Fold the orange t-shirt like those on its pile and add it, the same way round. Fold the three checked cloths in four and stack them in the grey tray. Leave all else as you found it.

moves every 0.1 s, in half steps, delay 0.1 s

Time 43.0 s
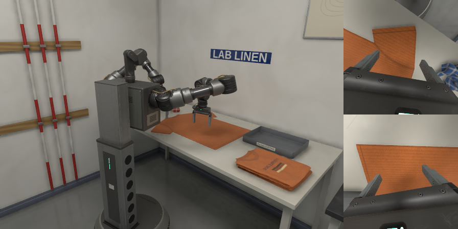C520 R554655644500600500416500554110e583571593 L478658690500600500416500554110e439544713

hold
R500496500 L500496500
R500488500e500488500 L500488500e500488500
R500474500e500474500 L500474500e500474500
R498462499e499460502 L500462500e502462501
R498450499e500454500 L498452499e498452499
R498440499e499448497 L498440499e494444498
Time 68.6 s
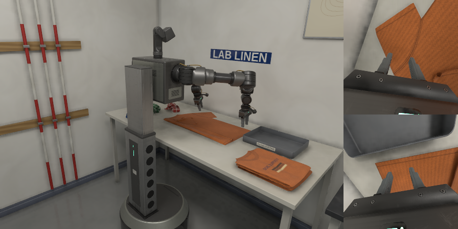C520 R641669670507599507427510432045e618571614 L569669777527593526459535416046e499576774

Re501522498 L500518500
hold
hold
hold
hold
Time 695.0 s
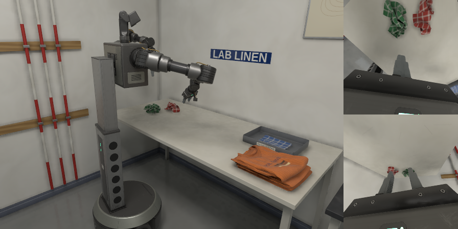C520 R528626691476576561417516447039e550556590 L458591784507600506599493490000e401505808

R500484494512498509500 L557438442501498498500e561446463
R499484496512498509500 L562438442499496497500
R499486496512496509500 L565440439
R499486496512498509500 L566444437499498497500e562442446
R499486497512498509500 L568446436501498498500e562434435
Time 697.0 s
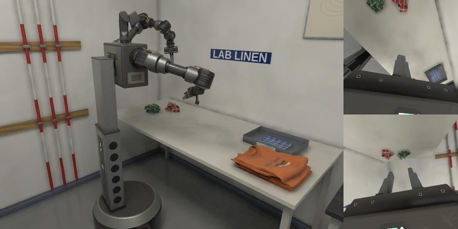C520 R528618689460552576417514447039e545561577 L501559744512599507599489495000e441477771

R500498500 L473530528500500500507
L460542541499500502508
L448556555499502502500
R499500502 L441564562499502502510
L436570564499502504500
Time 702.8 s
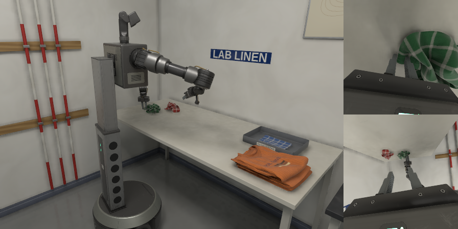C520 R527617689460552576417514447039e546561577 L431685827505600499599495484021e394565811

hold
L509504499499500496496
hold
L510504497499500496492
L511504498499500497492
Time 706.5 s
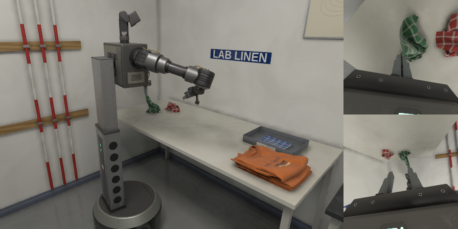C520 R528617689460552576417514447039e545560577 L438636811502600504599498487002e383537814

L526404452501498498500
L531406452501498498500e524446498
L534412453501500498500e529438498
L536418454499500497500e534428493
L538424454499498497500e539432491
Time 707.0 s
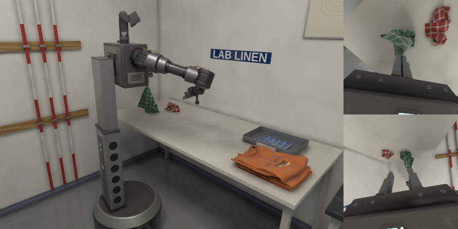C520 R528617689460552576417514447039e545560577 L444614800505600505599496487002e387524814

L540430455e545436489
L542430454501498498500e551430483
L545432453501498498500e553432479
L548432450501498498500e553436477
L552434446501498498500e556442476
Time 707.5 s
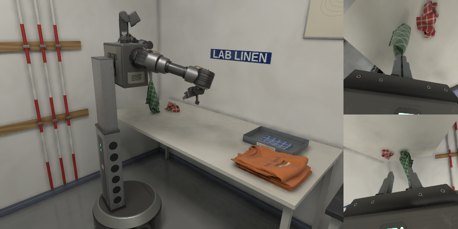C520 R528617689460552576417514447039e546561577 L454597789507600505599494489002e399508809

L554434445501498498500e557428466
L555436443499496497500e558428459
L557440442499496497500e556436459
L561440439e560446458
L563442440501498498500
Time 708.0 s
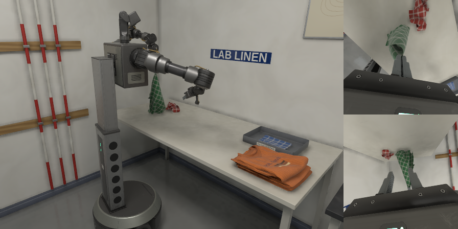C520 R528617689460552576417514447039e545560577 L467582775508599506599492491002e412493800

L567444439501498498500
L568446437501496498500
L573448435
L573450435501498496500
L575452434501498496500e562464435
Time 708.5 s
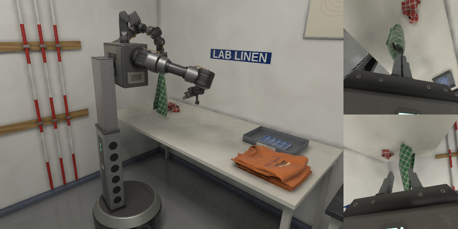C520 R528617689460552576417514447039e545560577 L481570762509599507599491493002e425485791

L577456435e561466431
L571462439499498497500
L565468445499498497500
L546478461
L530486477501498498500
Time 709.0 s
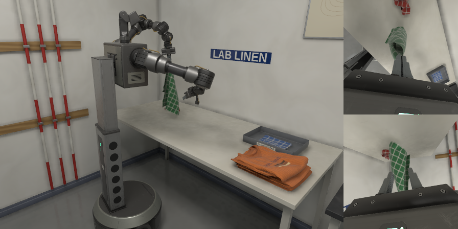C520 R528617689460552576417514447039e545560577 L498560747511599507599490495002e439479775

L514494490
hold
hold
hold
hold
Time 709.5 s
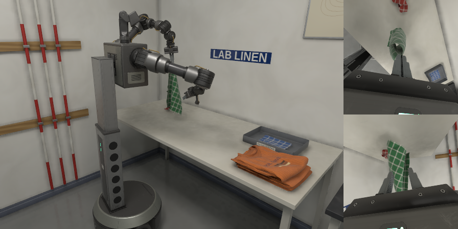C520 R528617689460552576417514447039e545560577 L502559744512599507599489495002e442478771

hold
hold
hold
hold
hold
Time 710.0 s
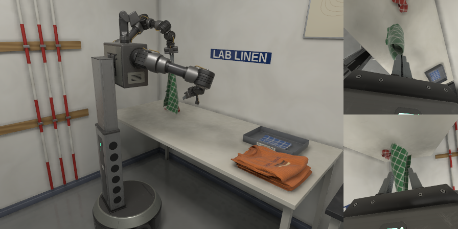C520 R528617689460552576417514447039e545560577 L502559744512599507599489495002e442478771

hold
L500498500
hold
hold
hold
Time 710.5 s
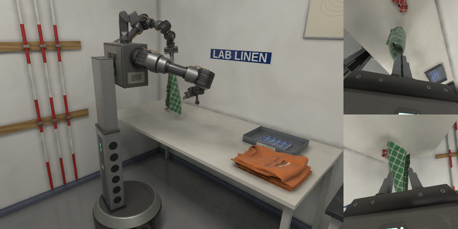C520 R528617689460552576417514447039e545560577 L502559744512599507599489495002e442478771

hold
hold
hold
hold
hold
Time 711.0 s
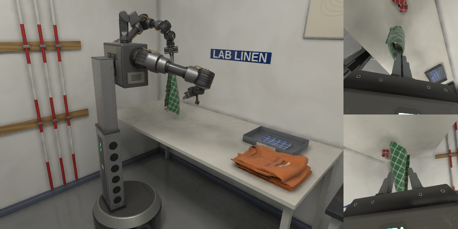C520 R528617689460552576417514447039e545560577 L502559744512599507599489495002e442478771

hold
hold
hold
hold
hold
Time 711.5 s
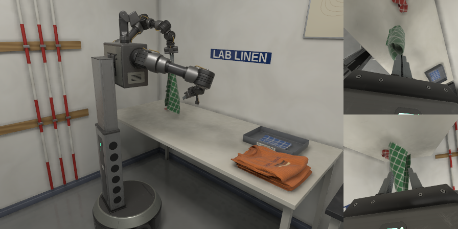C520 R528617689460552576417514447039e545560577 L502559744512599507599489495002e442478771

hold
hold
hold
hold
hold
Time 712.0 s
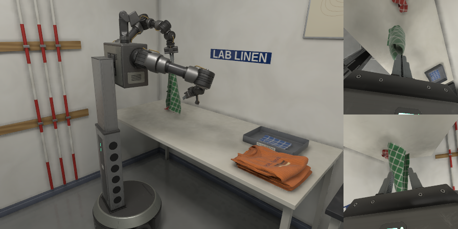C520 R528617689460552576417514447039e545560577 L502559744512599507599489495002e442478771

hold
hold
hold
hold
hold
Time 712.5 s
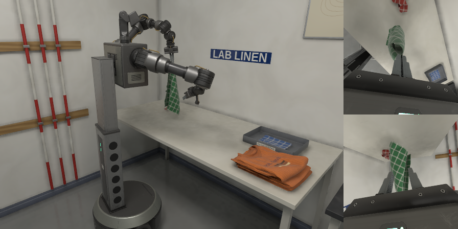C520 R528617689460552576417514447039e545560577 L502559744512599507599489495002e442478771

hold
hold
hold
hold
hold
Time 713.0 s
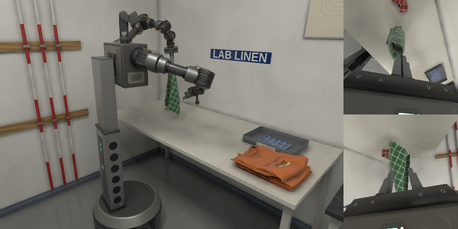C520 R528617689460552576417514447039e545560577 L502559744512599507599489495002e442478771

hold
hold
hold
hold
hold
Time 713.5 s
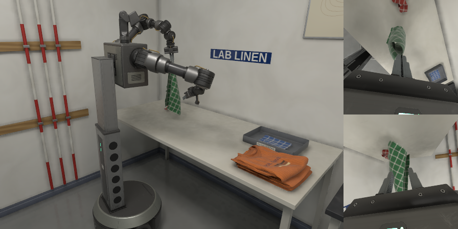C520 R528617689460552576417514447039e545560577 L502559744512599507599489495002e442478771

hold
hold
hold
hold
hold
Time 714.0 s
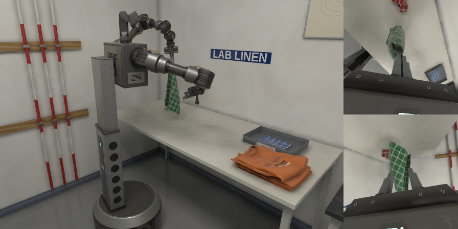C520 R528617689460552576417514447039e545560577 L502559744512599507599489495002e442478771

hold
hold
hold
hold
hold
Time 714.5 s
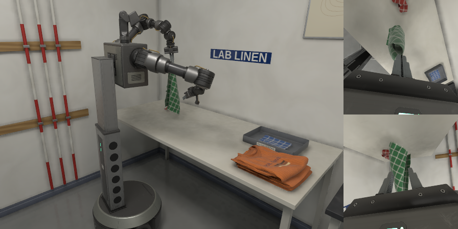C520 R528617689460552576417514447039e545560577 L502559744512599507599489495002e442478771

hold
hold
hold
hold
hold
R495500502500502500500 Le498492493
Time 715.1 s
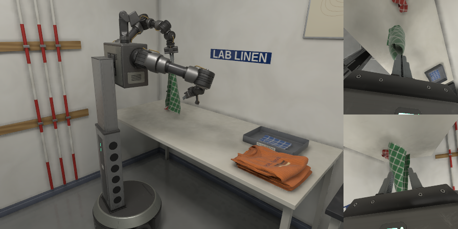C520 R528617689460552576417514447039e545560577 L502559744512599507599489495002e442478771

R492500505502504501500 L499500502502500501500
R483500511504508501500 L499500504506502502500e499484478
R476500514507512505500 L501502504508502503500e503484475
R467502520509516505500 L502500505509504505500e508484471
R464502523511520506500 L504500506509504505500
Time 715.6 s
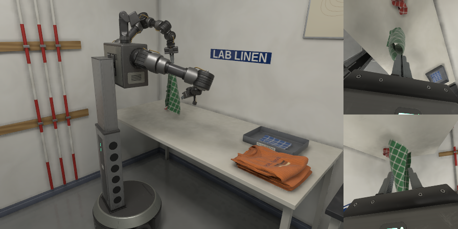C520 R524618692464549579413514452039e545563577 L502559745510599511599490494002e442475768

R461504526511520506500 L504500508511504506500
R460502528511522506497 L503502510511502506500
R460502528511522506497 L503500510511502506500
R459502525512522507500e485544507 L501502509511504506500
R459502525512520507500 L502500507513504505500
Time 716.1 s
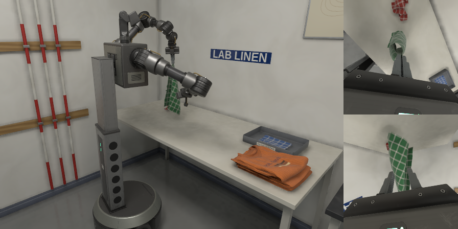C520 R515618698476541588406513469036e542571576 L503559746506598518599496490002e445474762

R461502524512520507500 L502500507513504505500
R461502526511522506500 L504500508511504506500e514492469
R461502526511522506500 L504502508511504506500
R461502526511522504500 L503502510511504506500
R461502524513520505497 L503502510511504506500e514494469
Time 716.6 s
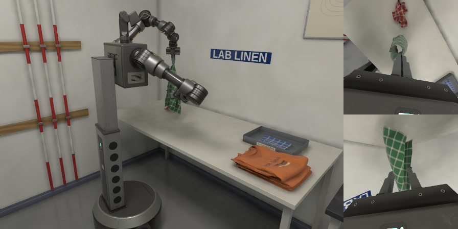C520 R505619705492531595401510488036e535587581 L504560748502596528599502487002e449472754

R461502524512520507500 L504500508511504506500e511496470
R461500524512522507500 L504500508511504506500
R461502524511522506500 L502500507511504506500
R461502524511522506500 L504500508511504506500
R461502524511520506500 L501500509513504505500e512496468
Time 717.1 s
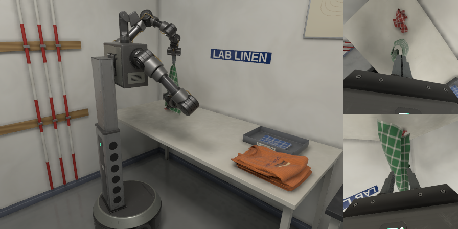C520 R497619710505522597400506504033e525602585 L504560750499594535598507484002e451472749

R461504524511522506500 L504500508512504507500e511494464
R465502519511520506500 L502500507511504506500
R469502516509518505500 L502500505507502505500
R481502512508512503500 L501500504506502502500
R488500510504508501500 L501500504504502501500
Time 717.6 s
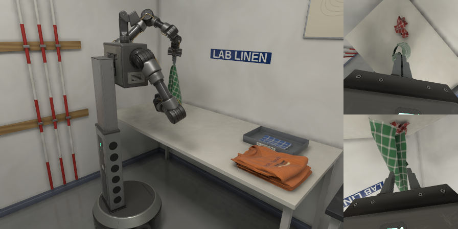C520 R489620715520515597402500520033e504619592 L505560752496590543598513482002e454472742

R493500506
hold
L501500498
hold
hold
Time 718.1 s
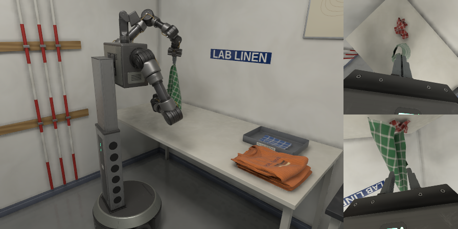C520 R488620716521514597402500522033e502621593 L505560752496590544597513481002e455472742

R500500500
hold
R499500502
hold
hold
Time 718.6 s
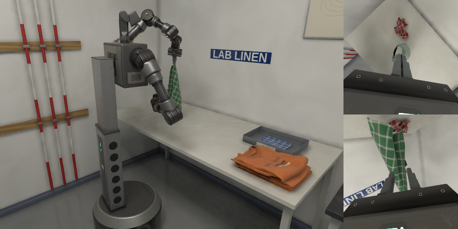C520 R488620716521514597402500522033e502621593 L505560752496590544597513481002e455472742

hold
hold
hold
hold
hold
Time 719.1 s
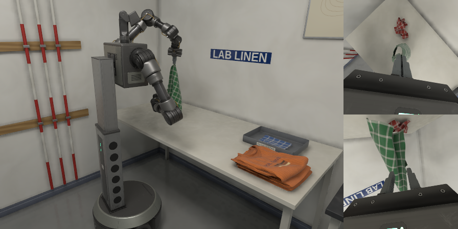C520 R488620716521514597402500522033e502621594 L505560752496590544597513481002e455472742

hold
hold
hold
hold
hold
hold
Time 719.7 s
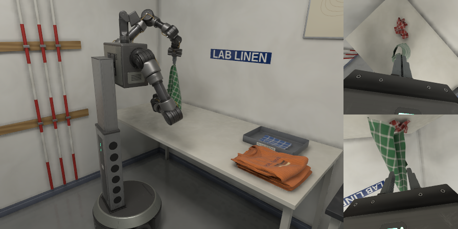C520 R488620716521514597402500522033e502621594 L505560752496590544597513481002e455472742

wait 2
R499500504
R497502509502502501500
R494502521502504501500
R491504531503506499500e476518536
R490504539501508498500e470522547
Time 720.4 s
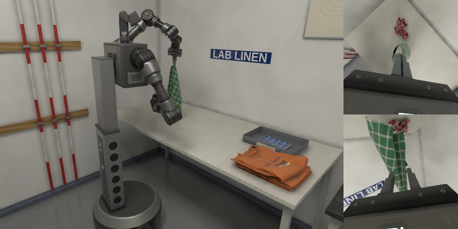C520 R488620718522514597403500523033e500622595 L505560752496590544597513481002e455472742

R488508545501510498500e462524552
R487508548500510500500
R487508548502510501500
R487506546502510501500
R487506546502510501500
